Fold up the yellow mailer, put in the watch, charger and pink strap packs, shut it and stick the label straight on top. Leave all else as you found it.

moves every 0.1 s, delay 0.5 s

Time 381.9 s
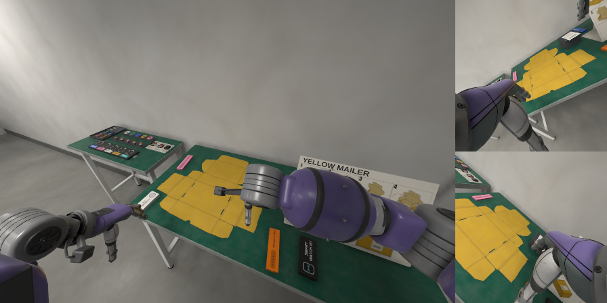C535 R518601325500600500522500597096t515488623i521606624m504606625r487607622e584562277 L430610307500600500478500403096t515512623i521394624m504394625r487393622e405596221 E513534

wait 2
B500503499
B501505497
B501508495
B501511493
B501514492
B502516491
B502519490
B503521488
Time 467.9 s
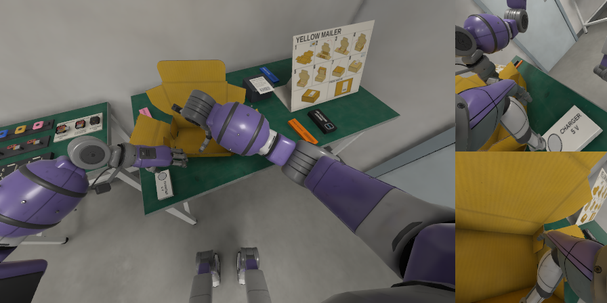C560 R488619335488598483553521582096t515464606i521630606m504630608r487631604e546579289 L450617305505598520403510477070t515495625i521411626m504411626r488411622e389572228 E496559

L493508532516501501500t500497500i500504500m500505500
Rm502497502 L496514524510501501500t500496500i500505500m500506500r500505500
L498518516t500496500i500504500m500504500r500503500
Ri497503498 L500517511501500500500t500496500
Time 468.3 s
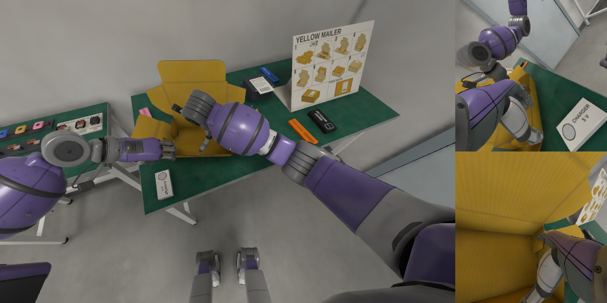C560 R488619335488598483553521582096t515464606i521630606m504630608r487631604e546579289 L445610313505593537403513480056t515488625i521418626m504418626r487419622e387570227 E496559

Rm502497501 L500513507t500496500i500505500m500504500r500504500
L500507503t500495500i500506500m500506500r500505500
L500503501t500495500i500506500r500505500
Lt500495500i500507500m500506500r500505500
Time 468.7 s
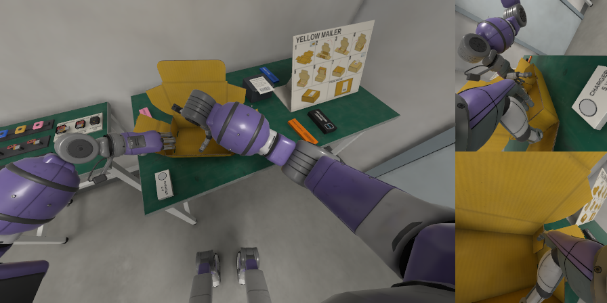C560 R488619335488598483553521582096t515464606i521630606m504630608r487631604e546579289 L443616324504586551402515484044t515484625i521425626m504425626r488425622e391575229 E496559

Ri497502498 Lt500495500i500507500m500506500r500505500
Lt500495500i500507500m500506500r500505500
Lt500494500i500507500m500506500r500505500
Ri497502499 Lt500494500i500507500m500506500r500505500
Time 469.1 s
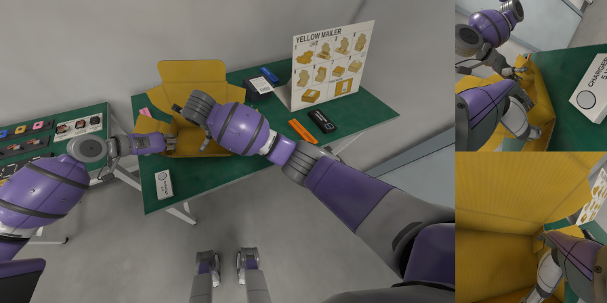C560 R488619335488598483553521582096t515464606i521631606m504630608r487631604e546579289 L443618325504586551403515483034t515479625i521430626m504431626r488430622e393577230 E496559

Lt500494500i500507500m500506500r500506500
Rm502498502 Lt500494499i500507499m500506499r500506500
Ri498501499 Lt500494499i500507499m500506499r500506500
Lt500495500m500506500r500506500
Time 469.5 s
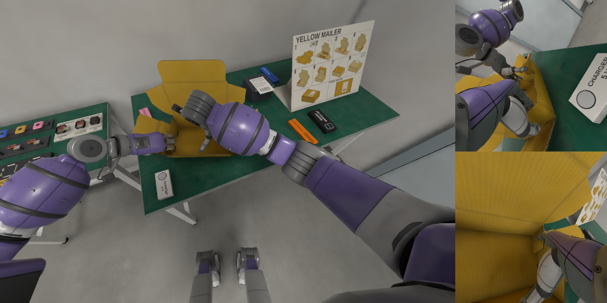C560 R488619335488598483553521582096t515464606i521630606m504630608r487631604e546579289 L443618325504586551403515483020t515473625i521439626m504438626r488436622e393577230 E496559

Lt500496500r500506500
Lt500498499m500500499r500507500
Lt501491496i499507497m500500498r500506500
Lt501484493i499511495m500502497
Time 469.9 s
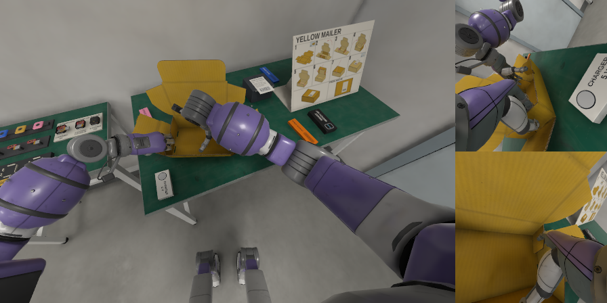C560 R488619335488598483553521582096t515464606i521631607m504630608r487631604e546579289 L443618325504586551403515483005t515466624i521447625m504445625r487443622e393577230 E496559

Ri498500499m502498501 Lt502483493i499512495m500503498
Lm500503499r501504498
Lt501484494i499512495
hold
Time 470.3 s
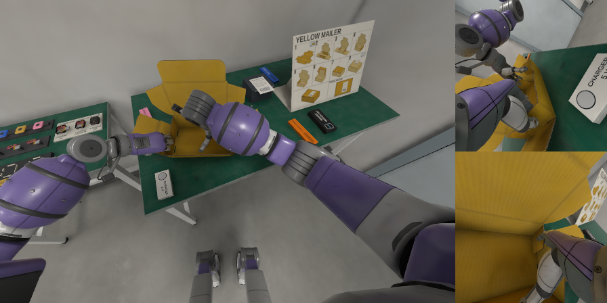C560 R488619335488598483553521582096t515464606i521630607m504630609r487631604e546579289 L443618325504586551403515483000t516463624i521449625m504448624r487451622e393577230 E496559

hold
hold
Rm502498500
hold
hold
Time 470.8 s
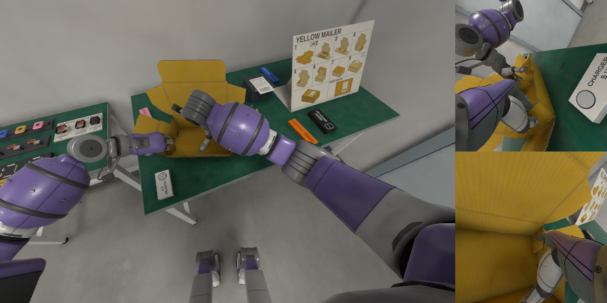C560 R488619335488598483553521582096t515464606i521630606m504630608r487631604e546579289 L443618325504586551403515483000t516463623i521449625m504450624r488452622e393577230 E496559

hold
Ri498500500m502499501
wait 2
R500500500500500500500 L501500500499500500500
R501500499501499499500 L501500501497501501500
R502500499501498499500 L502500501495502501500
R503500499500497500500i498500500 L503500501493503502500
R503500499499496500500 L505500501490504502500
R504501499500495500500i498500501 L505501502488505502500
R504501499500494500500 L505502502487505502500
R505501499500494500500 L506502502487505501500
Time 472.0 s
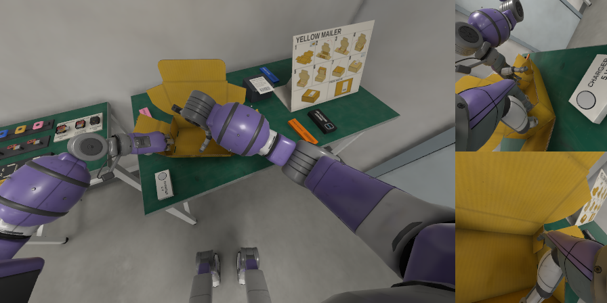C560 R488619335490598484552519583096t515464606i521630607m504630608r487631604e547579289 L443618326504588548402513484000t516463623i521449625m504450623r488452622e393577233 E496559

R505500499499494500500i499499500 L506503501487505500500
R505500500499495501500m501500501 L505504500487504500500
R504500500500496501500 L504505500488501499500
R503501500500497500500 L503505499490499499500
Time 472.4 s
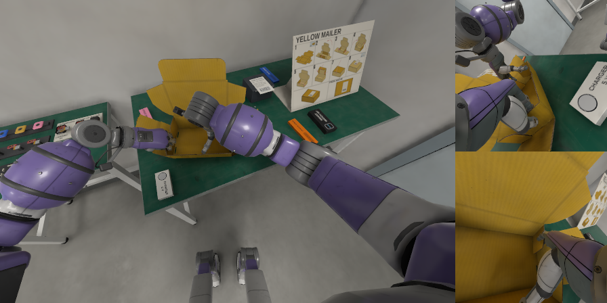C560 R490619334491598483546519587096t515464606i521630608m504630608r487631604e550579288 L445618326504595532401508490000t515463623i521450625m504450623r488452622e394576241 E496559

R502501500500497500500i499500499 L502506498493498499500t504483494i499509496r501504498
L502506498495498499500
R501501499501499499500i500501499
R500503499504500498500
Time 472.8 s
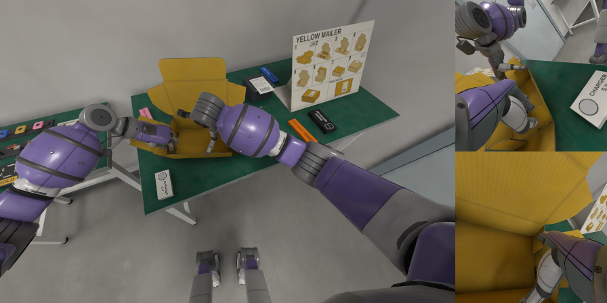C560 R491619334492598482540520590096t515464606i521629607m505630609r487631604e553580288 L446619326505598518400507493000t514464623i521451625m504450623r487452622e397576250 E496559

R500506499507500497500m500499500
R499507499509500497500 Lt506482494
R499506500509501497500
R498505500507502497500i499500501
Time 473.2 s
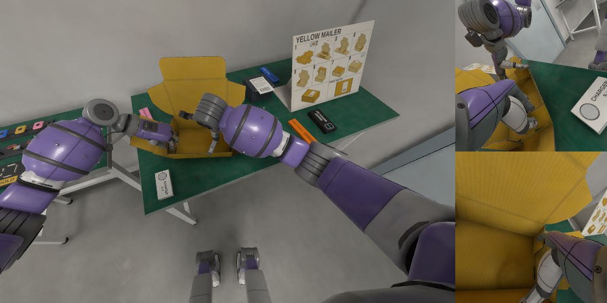C560 R492619334493598483537518591096t515464606i521629607m505630609r487631604e554580288 L447619326506599512401507490000t513464623i521451625m504450623r487451622e398576252 E496559

R498506500504503498500
R499507501502503498500
R500507502501503499500t505500501
R499506503502503498500t506500501
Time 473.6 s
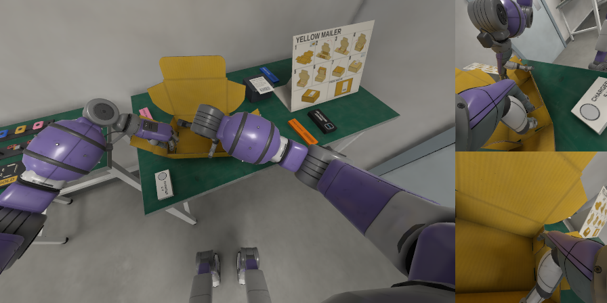C560 R492621334497600494538507592096t514463606i521630606m504630608r487631604e554581287 L447619326506599512401507490000t513464624i521451625m504450623r487451622e398576252 E496559

Rt508500502 Lt507482494i499507497
Rt509501502
R500507502502502499500t511501502m501500500
Ri500499499
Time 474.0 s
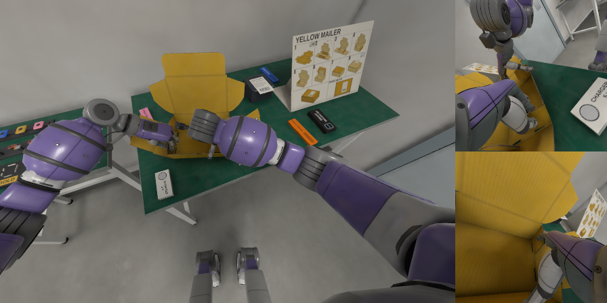C560 R491621334497600496541505591096t510463605i521630607m504630608r487631604e553581287 L447619326506599512401507490000t514464624i521452624m504450623r487451622e398576253 E496559

Rt512501501
R499506501t513501501 Lt508482493
R500504501502501498500t513501501 L501503500
R500501500501500498500t513502502i500501500m500499500 L500502502497500500500
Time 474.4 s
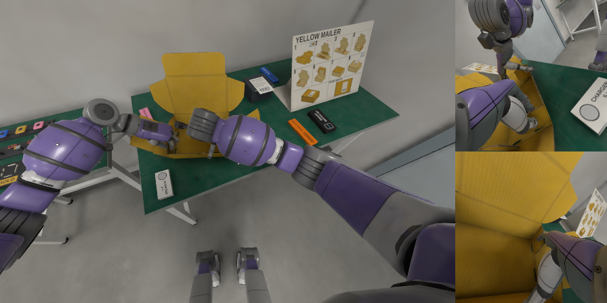C560 R491621334498600495541505591096t510463606i521630607m504630608r487631604e552581287 L446619327506599512401507490000t514464624i520451625m504450623r487451622e398576253 E496559

R500502500502500498500 L500502504494499500500
R500503501503501498500 L500503505492499499500m500502499
R500504501504503498500t505503502i499500501 L501503507490498499500
R499505501504505498500t503503502 L500504508489498499500
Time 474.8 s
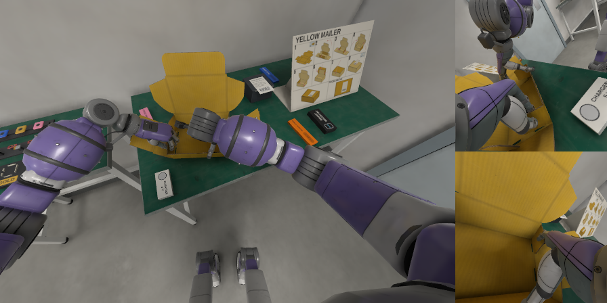C560 R491621334497600495541505591096t514463605i521629606m505631608r487631604e553581287 L446619327506599511401507490000t514464624i520451625m504450623r487451622e398576253 E496559

R497506501502507498500t502503502 L500505508490499499500
R496507501501509498500t501503502 L500505507491499499500
R496507501501509498500t500503502 L501504506493499499500t505482494
R498507500501508499500t499503503m500499501e491500500 L501504504495499500500
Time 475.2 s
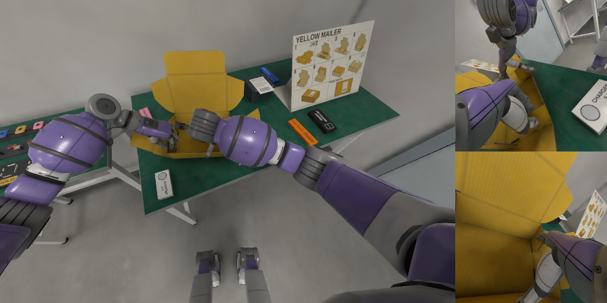C560 R492620334498600497541503591096t521463606i521630607m504630608r487631604e553581287 L446619328506600501401506489000t516464623i520451625m504450623r488451622e401575258 E496559

R499506501500507500500
R499505500499507500500t500503502 L501501500499499500500r501505497
R499505499498507500500t501503501i498500499
R499506498498506501500t502503501m502498501
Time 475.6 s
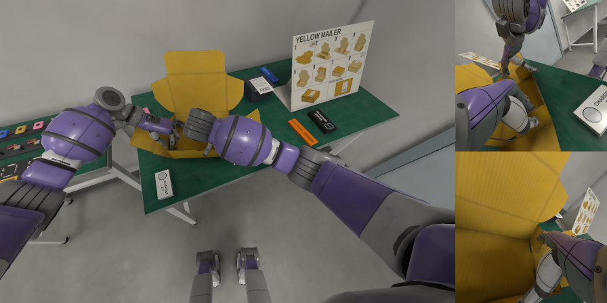C560 R491621335499600498549503587096t519463606i522630607m504631607r487631604e549582287 L446620330507599489401505487000t516464623i520451625m504450623r488451622e405574265 E496559

R499506499498505501500t503503502
R499505499498505501500t504503502
Rt505503502
Ri497501499m502497502
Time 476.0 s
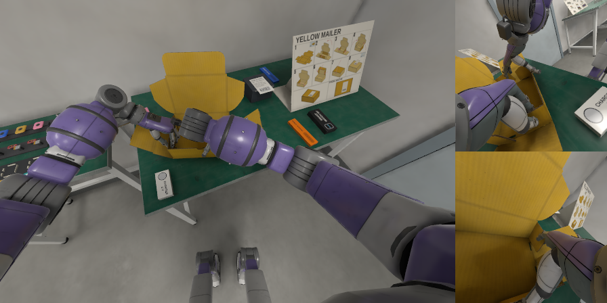C560 R490621334497600497557504582096t514464606i522630608m503631608r487631604e547582287 L446620330507599486401505487000t516464624i520451625m504450624r488451622e406574266 E496559

Rt506502502
Rt507502502i496501499
Rm503496502 Lt504486496i500506498r501503498
R500502500500501500500t507502502 Lt501495499i500502500m500501500r500501499
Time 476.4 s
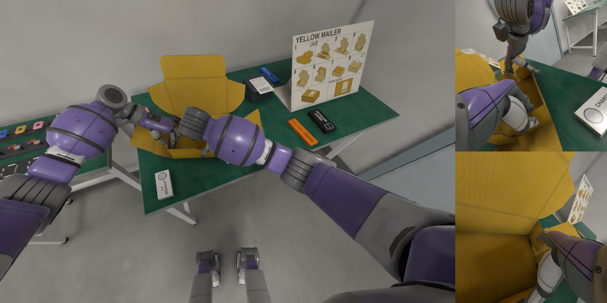C560 R490622334495600494560508580096t513464606i522629607m503632607r487631604e546582286 L446620330507599486401505487000t516464624i520451625m504450624r488451622e406574266 E496559

R500500500500500500500 Lt500501500i500499500m500499500r500499500
Rt507501501i495502498 Lt500501500m500499500r500499500
Lt501502500i500495501m500498500r500498500
Rt504500500m503496502 Lt501501499i500495500m500497500r500497500
Rt503500500i495503498 L499501500501500500500t501500499i500494501m500499500r500499500
Rt501500500 L496498506504502500500t501505500i500488500m500491501r500492500
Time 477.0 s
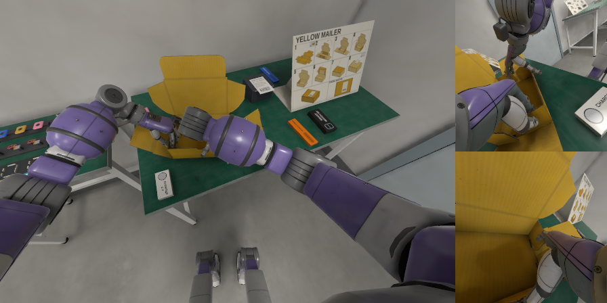C560 R490622333494600494559508580096t516465607i522629607m504631608r487631604e546582286 L446620330507599486401505487000t515465624i521450625m504449624r487450622e406574266 E496559

Ri495503498 L493496512507504499500t500512500i500482501m500485501r500486500
Rt499500499 L494497519511506499500t500515500i501479499m500481501r500482500
Ri494504497 L496499524514508499500t500509500r500488500
Rt498500499m503495502 L497500527516509499500t500503500r500491500
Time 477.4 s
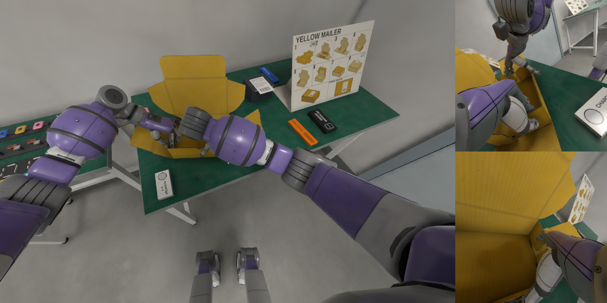C560 R490622333494600495559508580096t519464607i522629608m504631608r487631604e546582286 L446621330507599487401505487004t515467624i520450626m504447624r488447622e405574265 E496559

L497500527516509499500
Rt498500500 L497500523514508499500
Rt499499499i494504496 L498500518511506500500t500495500i500503500m500502500r500504499
Rt499499499 L499500510i500505500m500505500r500506499
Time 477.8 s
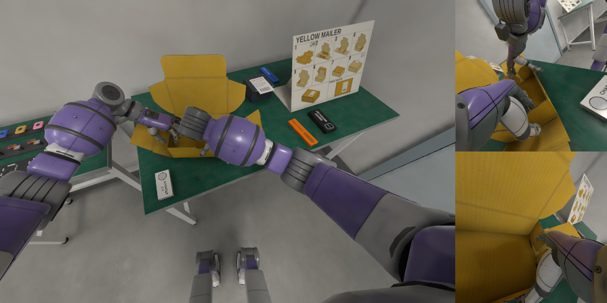C560 R490622333495600495559507580096t517464606i522629608m504631608r487631604e546582286 L444619339508600503400508498038t515481624i521428625m504428625r487430622e407573268 E496559

L501501503502499500500r500506500
L502501500501497500500t500497500i500505500m500505500r500505500
Ri495505496m504496503 L502500499500496501500t500497500i500505500m500505500r500505500
L502500500500495501500i500505500m500505500r500505500
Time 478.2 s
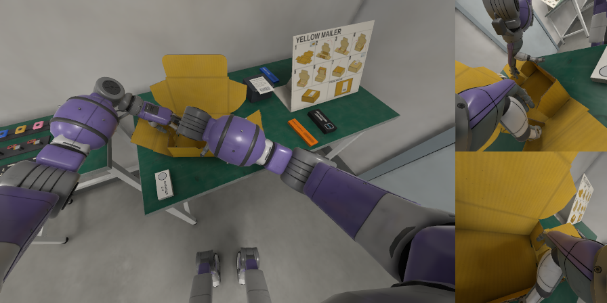C560 R490622333495600495559507580096t516464605i521629608m503630608r487631604e546582286 L443619348510598519401509508038t515480624i521427625m504427625r487427622e410572273 E496559

L502500500500495501500t499497500i500505500m500505500r500505500
L502500499500495500500t499497500i500505500m500505500r500505500
R500500500 L502500500500495500500t500496500i500505500m500505500r500505500
L503500500500495501500t500496500i500505500m500505500r500505500
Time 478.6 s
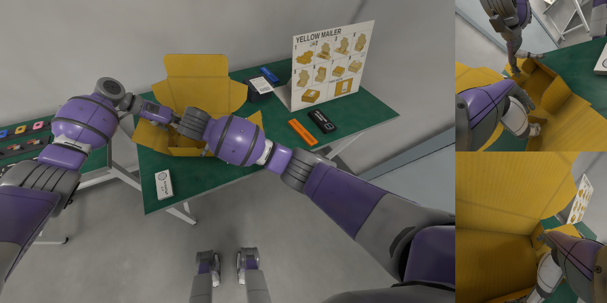C560 R490622333495600495560507580096t515463605i521629607m504630608r487631604e546582286 L443619349509597521400508506026t516475624i521433625m504433625r487434621e410572272 E496559

Ri495505496 L503500500500495501500t500496500i500505500m500505500r500505500
L502500500500496500500t500496500i500505500m500505500r500505500
Rm504495502 L501501500500497500500t500496500i500506500m500505500r500505500
Rt500499500i495504495 L501501499502499500500t500501500i500506500m500505500r500500499
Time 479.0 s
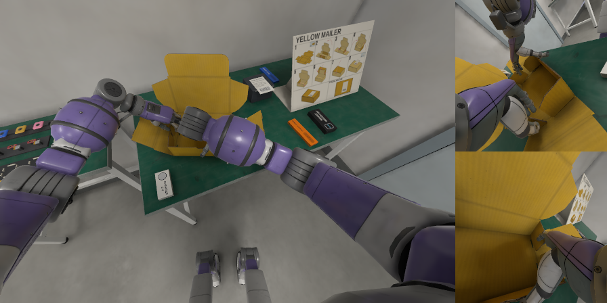C560 R490622333495600495560507580096t515463605i521630607m504631608r487631604e546582286 L444619349506597522400507498015t515471624i521440625m504440625r487441622e409574270 E496559

L500502498503500501500t501495499i500502499m500500499r500503499
L500504497505500501500t501488496i499505497m500501498
Rt499500499 L500504496506500500500t502480494i499508495m500502498r501503499
Ri495505496 L500504495507500500500t502482493i499506495m500504498r501505498
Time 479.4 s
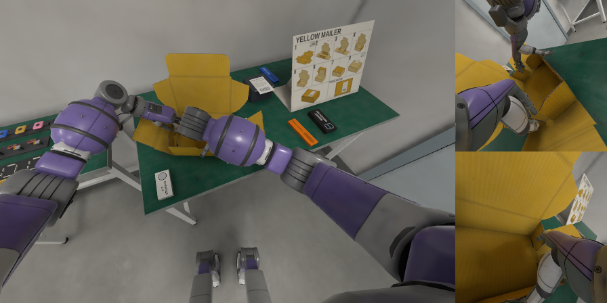C560 R490622333495600495560508580096t515463605i521630607m504631608r487631604e546582286 L445619349505597522400507493008t515468624i521446626m504446625r487445622e408575268 E496559

L499503496506499500500t503483494i500507496m501506498r501506498
Rt501500499 L500502497t503485495
L500501499501500500500i499509497m501507497
Rt502500499i495505497 Li499507497r501507497
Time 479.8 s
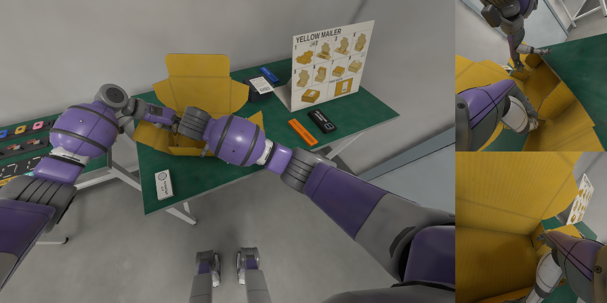C560 R490622333495600494559508580096t514463605i521629606m504630608r487631604e546582286 L445620348504596529400506493000t514464623i521451624m504447624r487444623e407576264 E496559

Rm504496502
hold
R500501500500497499500t502499499i494504496
R499501500501494498500
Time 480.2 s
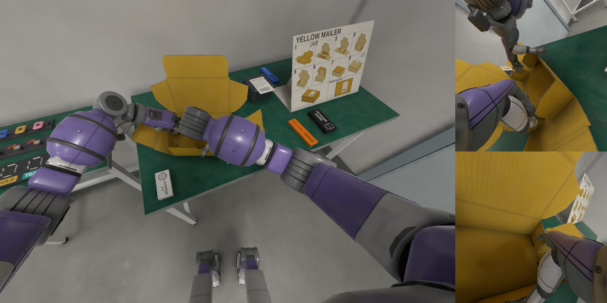C560 R489622333495600494559508580096t514463605i521630606m504630608r487631604e546582286 L445621347504594534400506494000t515462623i521451624m504447625r487444623e405578261 E496559

R499500500502494498500
R498499500503496498500
R497498501504500497500
R495496501505503496500m503496502
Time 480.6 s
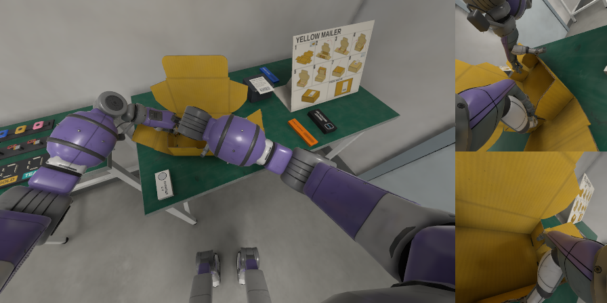C560 R489622333495600494558508581096t514463605i521630607m504631608r487631604e546582286 L445621347504594534400506494000t515462623i521451624m504447625r487445622e406578261 E496559

R495495502506505496500
R496494502506505496500 L499501500501499500500
R499493502506504495500 L501502500502498500500
R502493503506503495500i495504497 L502503499503496500500i499507497m500506497r501503499
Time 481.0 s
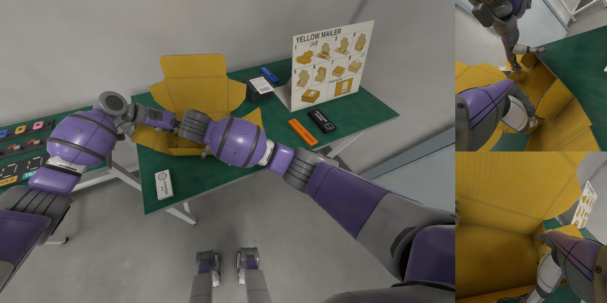C560 R488621334499600498554502584096t515463605i521630607m504630608r487631604e546582286 L445621347504594534400506494000t515462623i521451624m504448624r487446622e405578261 E496559

R507495503505501497500 L503504498503495500500
R511497503503499498500m504496501 L504504497504494500500
R511500502501499499500 L504503498504495501500t502484494i499508497m500507497r500502499
R508500502500500500500i494505495 L504504498504495500500
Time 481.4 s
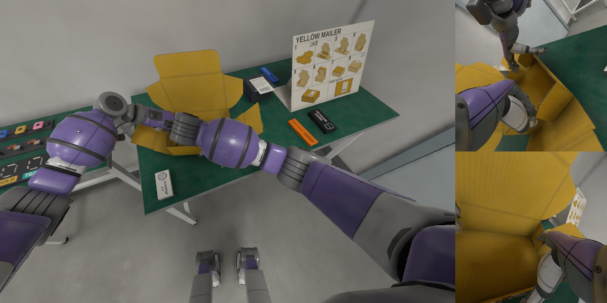C560 R488619334503600505557494582096t515463605i521630607m504630608r487631604e542581287 L445621347503594535400506493000t515462623i521451624m504448624r487448621e405578260 E496559

R505500501 L502504498502497500500
Rm504494502
Lt505484494i499505498
hold
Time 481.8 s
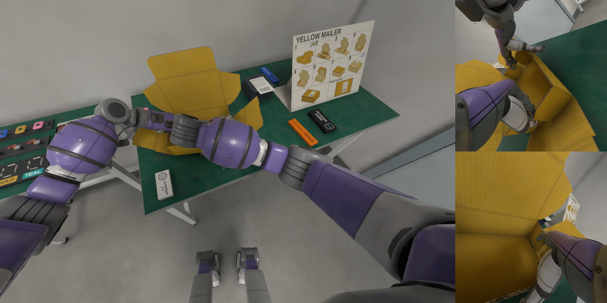C560 R491618336506599509556489582096t515463605i522629608m504631608r487631604e545581287 L446622347500592540401506486000t515462623i521451624m504448624r488448621e404580256 E496559

R501500501i493505495m504493502 Lt506484494i499502499m502508495
R499501502499499500500
R496502502499497500500
R495504503499496501500t500500499i493505495
R494505503499495501500e502497503
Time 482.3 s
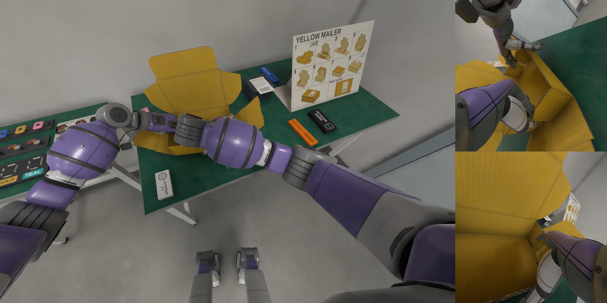C560 R492618336506599508556490582096t515463605i522629607m504632608r487631604e546581287 L447622346499591542401506484000t513462623i521454623m503448625r487447622e404580255 E496559

R496505503500494500500m505494503
R497503503500494500500i494505496 Lt507484494
R497502502502496499500t502499499 L500503500
R498500502503498499500m505496502
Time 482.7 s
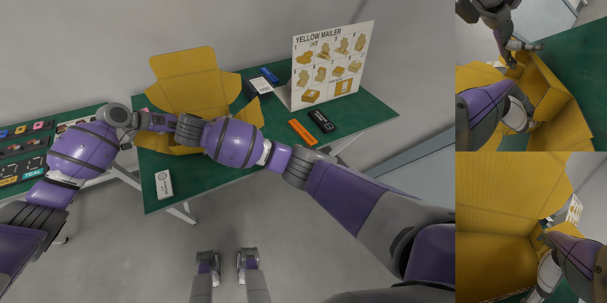C560 R490619337504600507552491585096t514463605i521630606m504630608r487631604e546581287 L447622346499591542401506484000t513462623i521453623m505448624r487447622e404580255 E496559

R498499501504500498500t502498498i496505496
R499498501505501498500m505497502
R499497501505502498500t502499499i496504497m505498502 Lt508484494m500509495
R500496502504502498500m504498501
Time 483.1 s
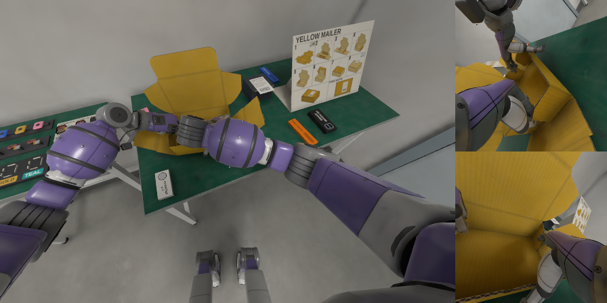C560 R489620337505600508545491589096t514464605i520630606m504628609r487631604e547580288 L447622346499591542401506484000t513461623i521453623m505448624r487447621e404580255 E496559

R501498502503502498500m504499500
Rt502499499
hold
Rm504499500
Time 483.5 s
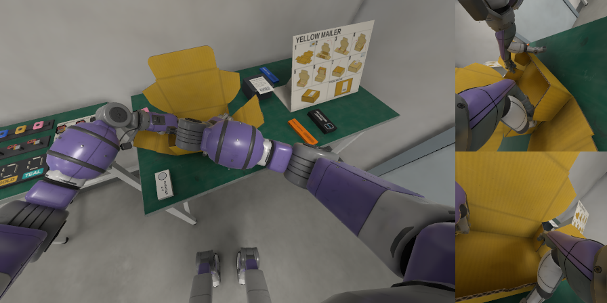C560 R489619338506599513546486588096t514463605i521630607m504628610r487631604e547580288 L447622346499591542402506484000t513461623i521453623m504448624r487448621e404580255 E496559

Rm504499499
R500504501501501500500m504500499
R501507501501501502500
R502511500500502504500t501499499i495503497 Lt509484494i500502500m501510495r500501500
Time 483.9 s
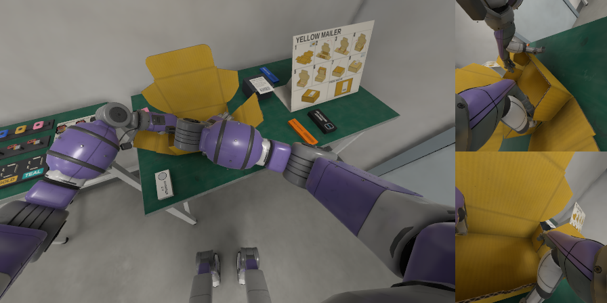C560 R489618338507599514547484587096t516463605i521630607m504629609r487631604e546580288 L447622346499591542402506484000t514461623i521453623m504448624r487448621e404580255 E496559

R502513500500502505500t501499499
R502514500499503505500i495502497
R501513501499503505500 Lt509483494m502511494r501503499
R501512501499502504500i494501498
R500510500500502503500i494500499
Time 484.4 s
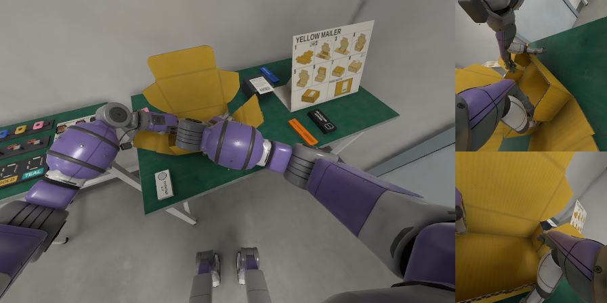C560 R489620338504599513548487587096t515463605i521631606m504630608r487631604e547581287 L447622346499591542402506484000t514461623i521453623m503448624r487448621e404580255 E496559

R499506500t503499499
R500506500500502500500i494499500 Lt507488496m499510495
R500506500500501500500i494498501m504496502 Lt503496499i500501500m499503499r500501499
Lt500501500i500499500m500499500r500499500
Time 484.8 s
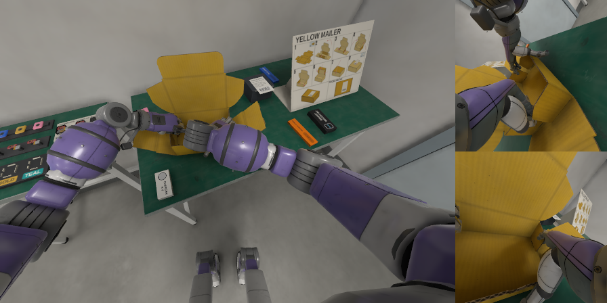C560 R490625339496599510550494586096t514463605i522632605m504631607r487631604e550583285 L447622346499591542401506484000t514461623i521453624m506447625r487446622e404580255 E496559

Rt503499499i494498501m503496502 Li500498500m501499500r500499500
Rt503499499i494498501m503496502 Lt501501500i500497500m501498500r500498500
Rt504499499m503496502 Lt502502500i500496501m500497500r500497500
Ri494499501 Lt502505500i500491501m500494500r500493500
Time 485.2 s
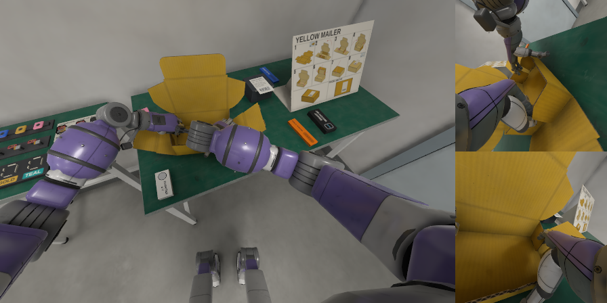C560 R490626339493599511551494586096t514463605i522632605m505632607r488631604e551583285 L447622346499591542401506484000t513461623i521453624m505447625r487446622e404580255 E496559

Rr500499501 Lt503513500i501483500m499488500r500491499
Lt503514500i500481500r500490499
Lt501507501i500488501m498493500
Lt500500501
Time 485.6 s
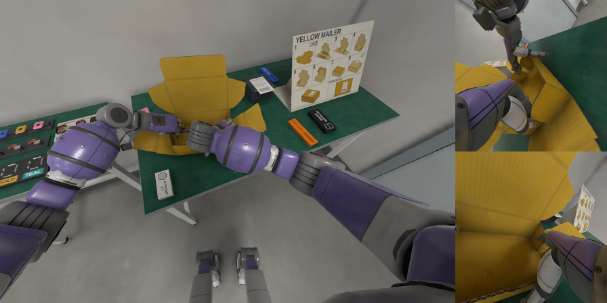C560 R490626339493599511551494586096t515463605i521630607m505631608r488631604e551583285 L447622346499591541402506484002t513464624i521451624m506444625r487443622e404581255 E496559

Li500500501
hold
Ri495500499m503497501
hold
